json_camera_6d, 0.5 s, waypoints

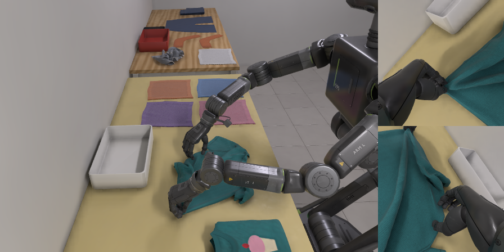R 36 119 1320, 3 84 54, -85 30 -43, 38, tips 15 21 124, 21 73 125, 4 74 126, -13 74 121, -28 76 109. L -24 282 1061, 3 85 53, 99 5 -14, 0, tips 15 -40 125, 22 -53 127, 3 -48 125, -13 -47 122, -27 -49 109. Base. Camera 823, -3 -85 -53
{"right": {"position": [0.036, 0.119, 1.320], "rotation": [0.523, 0.444, -0.728, -0.852, 0.300, -0.429], "gripper": 0.038, "thumb": [0.015, 0.021, 0.124], "index": [0.021, 0.073, 0.125], "middle": [0.004, 0.074, 0.126], "ring": [-0.013, 0.074, 0.121], "little": [-0.028, 0.076, 0.109]}, "left": {"position": [-0.024, 0.282, 1.061], "rotation": [0.151, -0.527, 0.837, 0.988, 0.053, -0.144], "gripper": 0.000, "thumb": [0.015, -0.040, 0.125], "index": [0.022, -0.053, 0.127], "middle": [0.003, -0.048, 0.125], "ring": [-0.013, -0.047, 0.122], "little": [-0.027, -0.049, 0.109]}, "base": [0.000, 0.000, 0.000]}

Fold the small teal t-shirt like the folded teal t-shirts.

{"right": {"position": [0.037, 0.126, 1.324], "rotation": [0.523, 0.444, -0.728, -0.852, 0.299, -0.429], "gripper": 0.038, "thumb": [0.015, 0.022, 0.125], "index": [0.021, 0.072, 0.126], "middle": [0.004, 0.071, 0.125], "ring": [-0.013, 0.072, 0.121], "little": [-0.028, 0.073, 0.109]}, "left": {"position": [-0.024, 0.282, 1.061], "rotation": [0.151, -0.527, 0.837, 0.988, 0.053, -0.145], "gripper": 0.000, "thumb": [0.021, -0.079, 0.103], "index": [0.018, -0.028, 0.114], "middle": [0.005, -0.039, 0.120], "ring": [-0.013, -0.047, 0.122], "little": [-0.027, -0.050, 0.109]}, "base": [0.000, 0.000, 0.000]}
